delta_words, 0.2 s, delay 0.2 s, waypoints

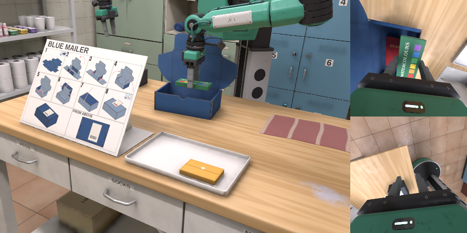R -319 257 1679, 13 99 6, 55 -12 83, 40. L 81 341 1147, 0 100 -1, -36 -1 -93, 57. Base. Camera 468, 2 39 92, 100 -4 0

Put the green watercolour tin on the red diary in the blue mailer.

R left 1 down 1 away 1 tipaway 0 L left 8 down 6 away 56 tipaway 1 cw 1 close 8 B500500500
